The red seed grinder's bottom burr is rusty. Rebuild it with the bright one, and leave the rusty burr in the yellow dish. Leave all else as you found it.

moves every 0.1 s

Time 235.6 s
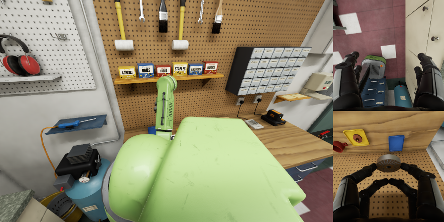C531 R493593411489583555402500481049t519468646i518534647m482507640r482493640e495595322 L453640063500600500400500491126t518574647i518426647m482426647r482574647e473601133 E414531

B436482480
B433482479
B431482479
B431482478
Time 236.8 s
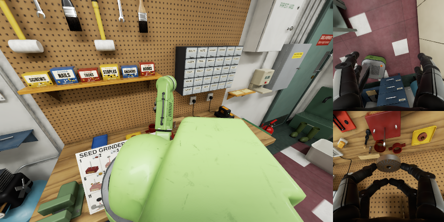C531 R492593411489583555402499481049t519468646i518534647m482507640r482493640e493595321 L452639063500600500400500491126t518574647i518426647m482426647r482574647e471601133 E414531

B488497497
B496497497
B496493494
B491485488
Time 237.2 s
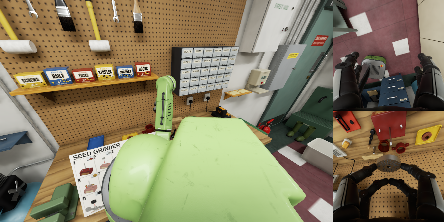C531 R492592412489582556402500481049t519468646i518534647m482507640r482493640e495595323 L452640063500600500400500491126t518574647i518426647m482426647r482574647e472601134 E414531

B485476482
B480468476
B475461470
B471455465
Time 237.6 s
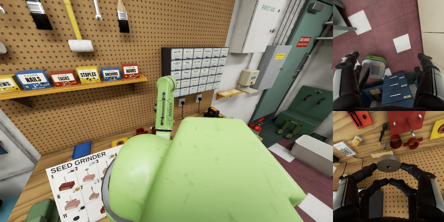C531 R493593412489582555402500481049t519468646i518534647m482507640r482493640e496595323 L453640064500600500400500491126t518574647i518426647m482426647r482574647e473601134 E414531

B467449460
B464446457
B462443455
B461441453
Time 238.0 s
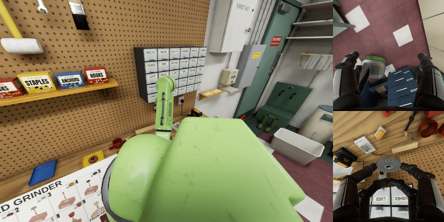C531 R492593411489582556402500481049t519468646i518534647m482507640r482493640e496595322 L453640063500600500400500491126t518574647i518426647m482426647r482574647e473601133 E414531

B460440452
B460440453
B462441454
B464444456
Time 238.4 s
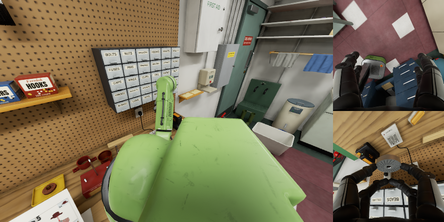C531 R492593411489583555402500481049t519468646i518534647m482507640r482493640e495595321 L452639063500600500400500491126t518574647i518426647m482426647r482574647e472601132 E414531

B466448459
B469453463
B473459467
B477465472
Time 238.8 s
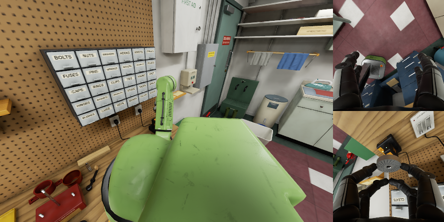C532 R492593411489583555402500481049t519468646i518534647m482507640r482493640e494594321 L452639062500600500400500491126t518574647i518426647m482426647r482574647e472601132 E414531

B482472478
B487480484
B493488491
hold
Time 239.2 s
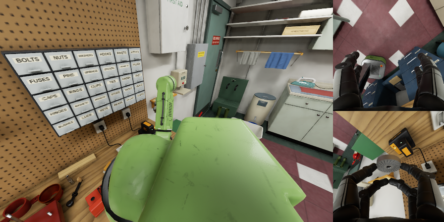C532 R492593411489583555402500481049t519468646i518534647m482507640r482493640e494594320 L452639062500600500400500491126t518574647i518426647m482426647r482574647e471601132 E414531

hold
hold
hold
hold
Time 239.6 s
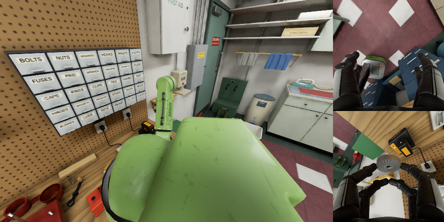C531 R492592412489582556402500481049t519468646i518534647m482507640r482493640e495595323 L453640063500600500400500491126t518574647i518426647m482426647r482574647e473601134 E414531

hold
E504501
E520503
E548508
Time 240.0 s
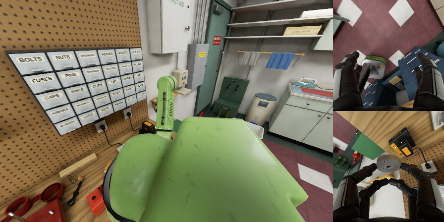C532 R496593411490583556402500483049t519468646i518534647m482507640r482493640e496594322 L449639064500600500400500493126t518574647i518426647m482426647r482574647e470601133 E415531

E581513
Rt499519495i501470490 E613519
E638523
E654526
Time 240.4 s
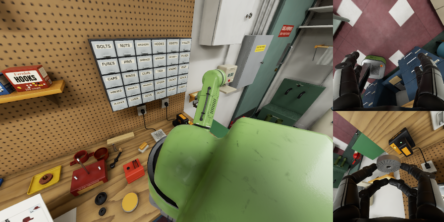C535 R568591399513582555403500523049t519468646i518533647m482507640r482493640e534593316 L389638098500600500406500533126t518574647i518426647m482426647r482574647e436600154 E438535

E660526
E657526
E643523
E619520
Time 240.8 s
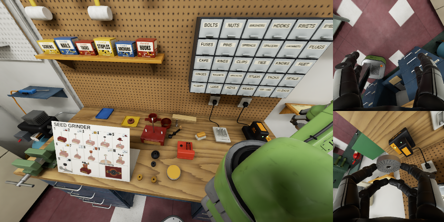C542 R659589322544583536437500578049t518468646i518533647m482507640r482493640e581591278 L333636194500600500445500584126t518574647i518426647m482426647r482574647e404597210 E476541

E588514
E553509
hold
hold
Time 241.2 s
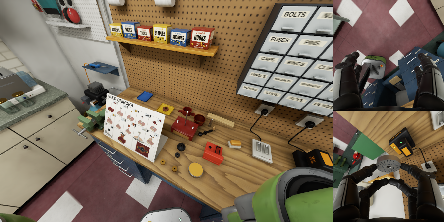C544 R680588271552583521463500593049t518468646i518533647m482507640r482493640e592590252 L330635246500600500473500596126t518574647i518426647m482426647r482574647e403596240 E494544

hold
hold
hold
hold
R494503511
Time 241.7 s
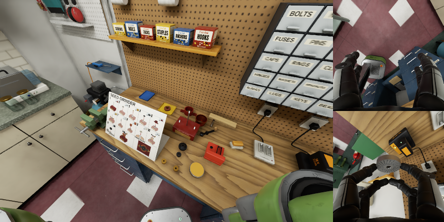C545 R680588270553583520464500593049t518468646i518533647m482507640r482493640e593589251 L330635248500600500474500597126t518574647i518426647m482426647r482574647e403596241 E494544

R487508524
R479511537
R473512544500499500500
R469513547
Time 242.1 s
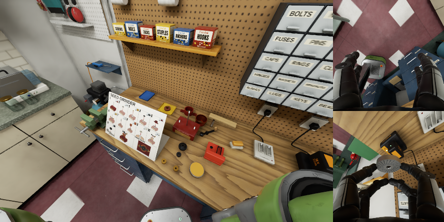C545 R671593286553582520464500593049t518468646i518533647m482507640r482493640e587595257 L330635248500600500474500597126t518574647i518426647m482426647r482574647e403596241 E494544

R468512546500498501500
R466511543500498501500
R465510542500497501500
R463510541500496501500
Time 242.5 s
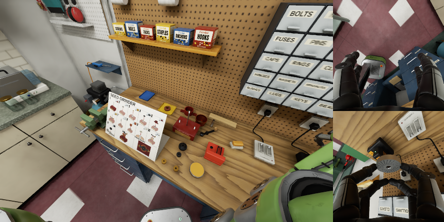C545 R656597304552582522461500592049t518468646i518533647m482507640r482493640e579601263 L330635248500600500474500597126t518574647i518426647m482426647r482574647e403596241 E494544

R461509541500496501500
R460507539501495501500
R459506539501493501500
R459506537500492501500
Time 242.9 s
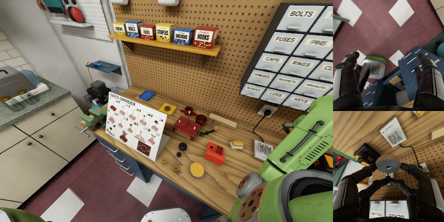C545 R639601321550582526454500589049t518468646i518533647m482507640r482493640e571605267 L331635248500600500474500597126t518574647i518426647m482426647r482574647e403596241 E494544

R458505536500491500500
R456504534500489501500
R455503533500488501500
R455503532500486501500
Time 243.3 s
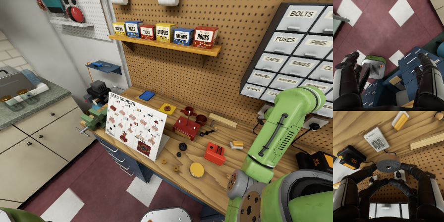C545 R620602335546582533441501581049t518468646i518533647m482507640r482493640e564606270 L331635248500600500474500597126t518574647i518426647m482426647r482574647e403596241 E494544

R454502531501484501500
R453502529501482501500
R453501528500480501500
R452500527500478501500
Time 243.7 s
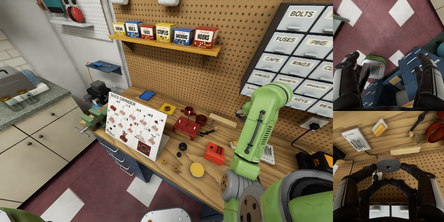C545 R600603348536582544422501563049t518468646i518533647m482507640r482493640e559607271 L331635248500600500474500597126t518574647i518426647m482426647r482574647e403596241 E494544

R452499526500476501500
R451499524500474501500
R451499523500473501500
R450499522501472501500
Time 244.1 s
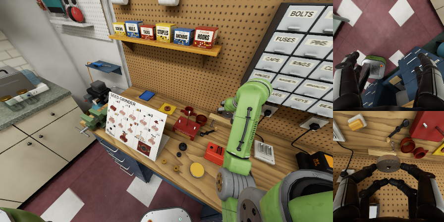C545 R578603359517583553405500530049t518468646i518533647m482507640r482493640e555607273 L331635248500600500474500597126t518574647i518426647m482426647r482574647e403596241 E494544

R450498521501470501500
R449499519500470501500
R449498518500470501500
R448500517500471501500
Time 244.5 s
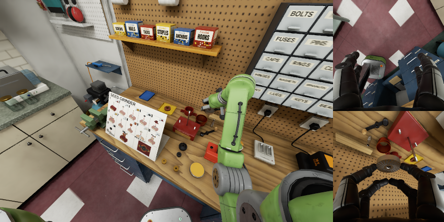C545 R556603367494583556401500489049t518468646i518533647m482507640r482493640e553606277 L331635248500600500474500597126t518574647i518426647m482426647r482574647e403596240 E494544

R449501516500473501500
R452505513500477500500i499470491
R458508509501482500500i499470491
R473511505501488501500i499470491
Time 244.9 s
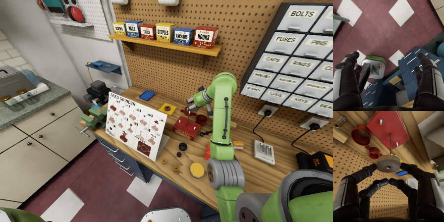C545 R536606372478583551408501460049t518468646i518533647m482507640r482493640e550605282 L331635248500600500474500597126t518574647i518426647m482426647r482574647e404596240 E494544

R488512501501494501500i499470490
R498509499500497501500i498470490
R501504499i498470490
Rt500519496i498470491e500519517
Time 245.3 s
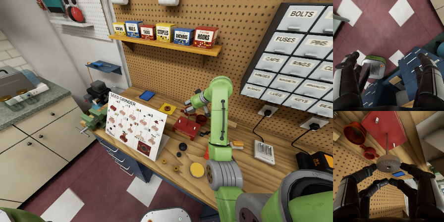C545 R534609372475583550410500456049t518468646i518533647m482507640r482493640e549607282 L331635248500600500474500597126t518574647i518426647m482426647r482574647e404596240 E494544

R501499499i498470491
Ri498470490
Rt500520495i498471490
Ri498471491
Ri498471491
Ri498471491
Ri498471491
